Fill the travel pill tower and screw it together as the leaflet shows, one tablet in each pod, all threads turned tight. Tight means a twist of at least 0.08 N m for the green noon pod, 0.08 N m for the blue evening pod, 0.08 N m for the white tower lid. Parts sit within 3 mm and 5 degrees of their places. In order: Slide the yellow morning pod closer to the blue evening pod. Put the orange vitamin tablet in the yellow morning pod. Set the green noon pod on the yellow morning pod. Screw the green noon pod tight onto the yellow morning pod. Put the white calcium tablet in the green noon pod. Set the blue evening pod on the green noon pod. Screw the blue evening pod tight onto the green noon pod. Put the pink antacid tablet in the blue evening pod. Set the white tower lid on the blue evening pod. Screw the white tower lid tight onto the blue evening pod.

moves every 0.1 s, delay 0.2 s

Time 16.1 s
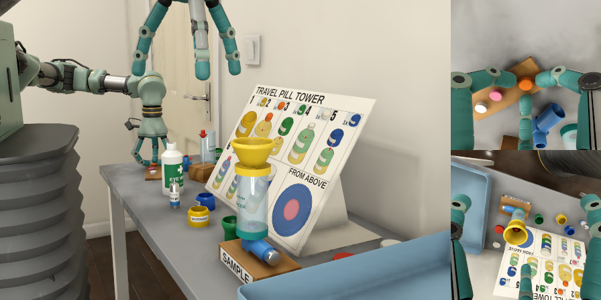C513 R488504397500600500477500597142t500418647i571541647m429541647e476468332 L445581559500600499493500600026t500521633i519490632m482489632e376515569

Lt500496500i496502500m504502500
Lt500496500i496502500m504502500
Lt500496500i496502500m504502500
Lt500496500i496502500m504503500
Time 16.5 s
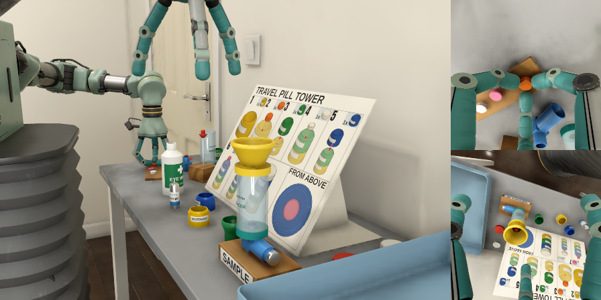C513 R488504397500600500477500597142t500418647i571541647m429541647e476468332 L445581559500600499493500600013t500514633i513493632m487492633e376515569

Lt500498500i498501500m502501500
Lt500498498i497502498m503502498
Li497502497m503502497
hold
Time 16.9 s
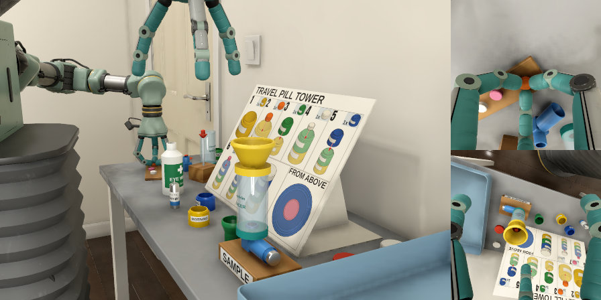C513 R488504397500600500477500597142t500418647i571541647m429541647e476468332 L445581559500600500493500600012t500514633i512493633m488493633e376515569

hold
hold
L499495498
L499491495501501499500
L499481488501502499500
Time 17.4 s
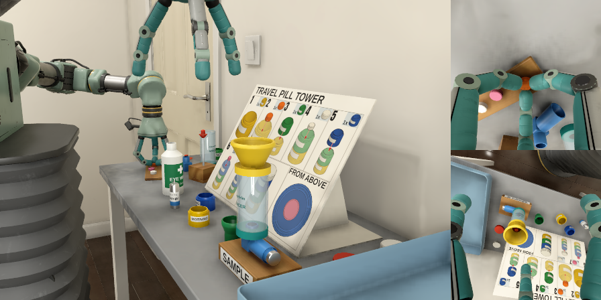C513 R488504397500600500477500597142t500418647i571541647m429541647e476468332 L445581559500600499493501600012t500514633i512493633m488493633e376515569

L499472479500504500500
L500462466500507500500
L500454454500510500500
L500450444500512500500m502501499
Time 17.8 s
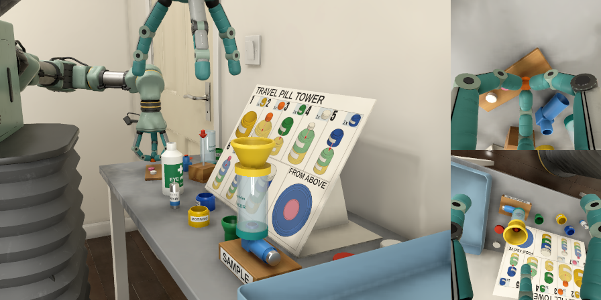C513 R488504397500600500477500597142t500418647i571541647m429541647e476468332 L445572552500600500498500600007t500512632i510494631m490494631e376514569

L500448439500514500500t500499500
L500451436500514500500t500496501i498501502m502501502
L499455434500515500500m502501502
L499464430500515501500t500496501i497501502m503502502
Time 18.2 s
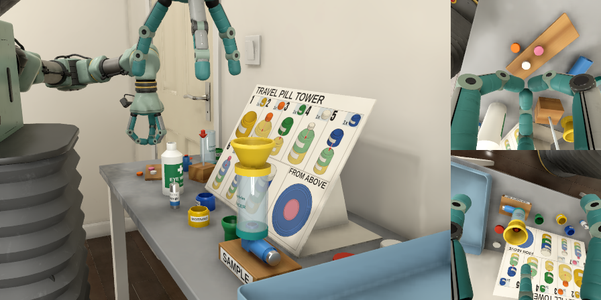C513 R488504397500600500477500597142t500418647i571541647m429541647e476468332 L446556532501600500514500599003t500509632i509495632m492495632e386513568

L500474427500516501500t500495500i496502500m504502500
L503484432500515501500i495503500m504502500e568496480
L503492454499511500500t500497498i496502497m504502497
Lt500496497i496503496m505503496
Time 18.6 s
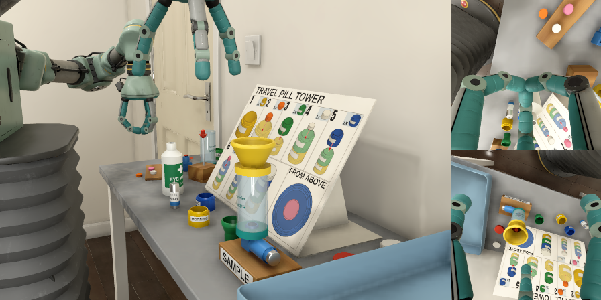C513 R488504397500600500477500597142t500418647i571541647m429541647e475468332 L446548511500600501529499596000t500507634i507496634m493495634e407512564

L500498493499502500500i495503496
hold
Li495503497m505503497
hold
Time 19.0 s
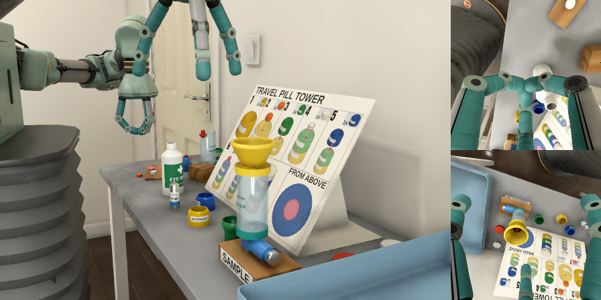C513 R488504397500600500477500597142t500418647i571541647m429541647e475469332 L447547506500600500534500594000t500507633i507495634m493496634e412512562

hold
R499499499 L498503503t500498498i497502497m503502497
L496508508500499500500t500504499i502499498m497499498
L493517518500498500500t500511500i508496499m491495499
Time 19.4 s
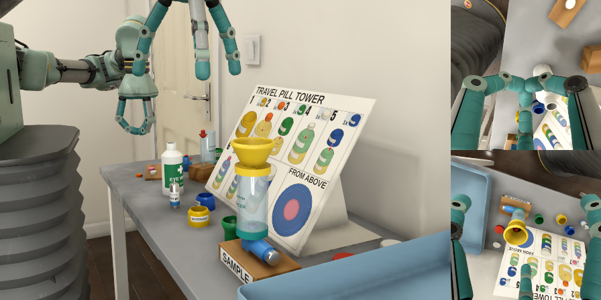C513 R488504397500600500477500597142t500418647i571541647m429541647e475469332 L447547506500600500534500594000t500507633i507495634m494496634e412512562

L491525527500497500500t500513501i510494499m489494499
L489534536500496500500t500510500i509495500
L487541542500495499500
L486544546501495499500t500501499
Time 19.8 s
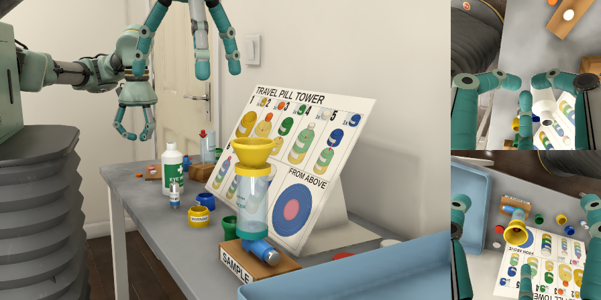C513 R488503397500600500477500597142t500418647i571541647m429541647e475469332 L445555513500600500531501595021t500519633i516491632m484491632e401515565

L485545546501495500500
L486541543501496500500
L488537538500496500500
L490528529
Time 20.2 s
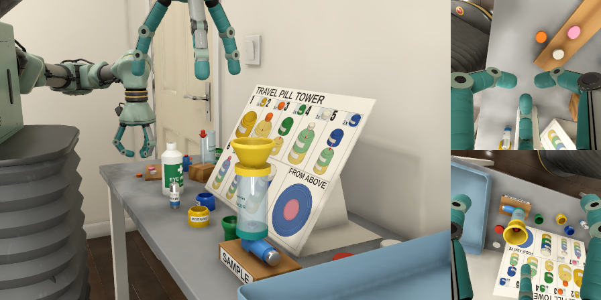C513 R488503397500600500477500597142t500418647i571541647m429541647e475469332 L440570529500600500526500597025t500520632i518489632m482490632e383516568

L493519520501498499500
L496509511
L498503504
hold
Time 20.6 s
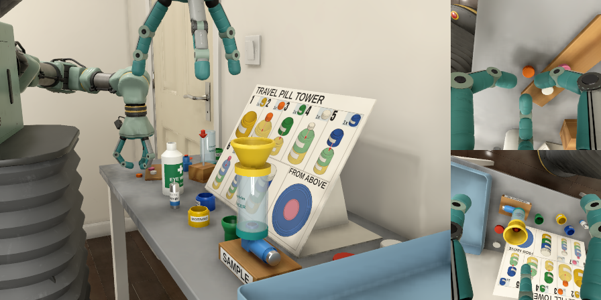C513 R488503397500600500477500597142t500418647i571541647m429541647e475469332 L438578537500600500523500597025t500520632i518489632m482490632e375515569

hold
hold
L498502499
L498505499
L498509500
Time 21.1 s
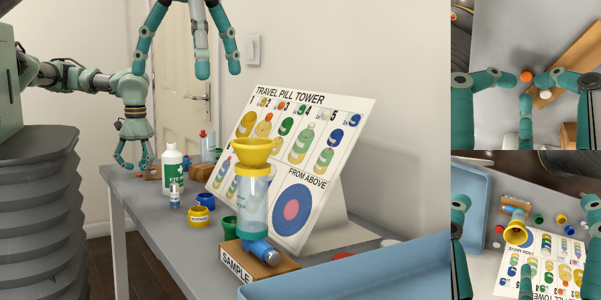C513 R488503397500600500477500597142t500418647i571541647m429541647e475469332 L438579537500600500523500597025t500520632i518489632m482490632e375515569

L499510500
L499509499
L499506499
L499503499
